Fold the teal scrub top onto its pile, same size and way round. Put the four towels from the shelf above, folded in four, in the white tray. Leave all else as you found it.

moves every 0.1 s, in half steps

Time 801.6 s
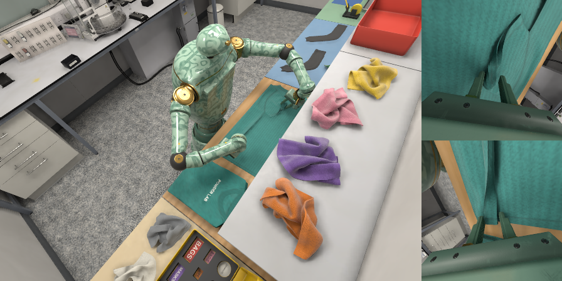C556 R484760402460587530569550448032e436708364 L585760482460587530431450552032e589699534

R516498488 L514498489
R524500482495500494500 L518500487495500494500
R530500477490500487500 L521500484490500487500
R534498475487500482500 L524500482487500482500
R537496473484500479500 L524496482484500479500
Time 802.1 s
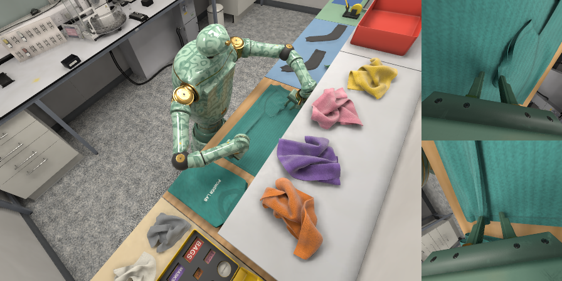C556 R490760397467591525573542445032e439707364 L590760478467591525427459555032e588700533

R532486476482498476500 L520486487482496476500
R526476481481494474500 L515474494481494474500
R521468484481492472500 L512468496480492473500
R521468484482492473500 L510466497481492474500
R521468484482492473500 L510466497482492473500
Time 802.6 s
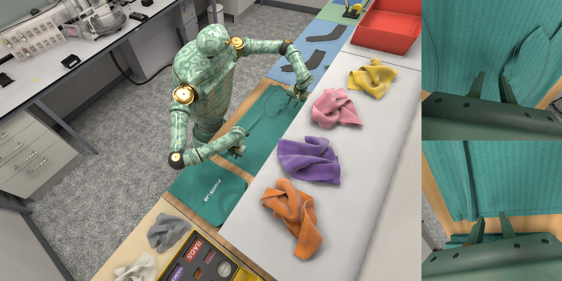C556 R498754391491599507583511445032e436703363 L595753476491599506417489555032e589698543

R521468484484492475500 L510468497484494475500
R511478492489496486500 L506478498489496486500
R503492498 L503492500496498495500
hold
hold
